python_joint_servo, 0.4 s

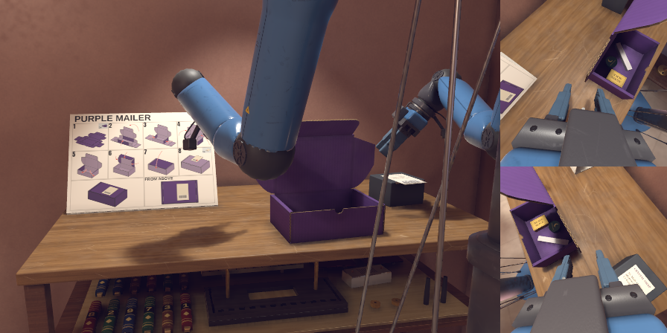R joints 15 13 102 40 -102 -71, 547 -200 183, 28 57 -77, 92 -38 5, 46. L joints 15 13 101 39 -102 -72, 548 201 181, 27 -57 -78, -93 -37 -5, 46. Torso joints 831. Base. Camera -471 451 380, 94 -26 -21, -26 -96 0
right.servo_j([0.270, 0.219, 1.773, 0.696, -1.782, -1.242])
right.gripper.move(0.046)
left.servo_j([0.266, 0.225, 1.766, 0.684, -1.788, -1.248])
left.gripper.move(0.046)
torso.move(0.831)
base.move(0.000, 0.000, 0.000)

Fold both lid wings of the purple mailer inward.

right.servo_j([0.204, 0.217, 1.739, 0.666, -1.741, -1.189])
right.gripper.move(0.043)
left.servo_j([0.196, 0.244, 1.703, 0.662, -1.753, -1.220])
left.gripper.move(0.042)
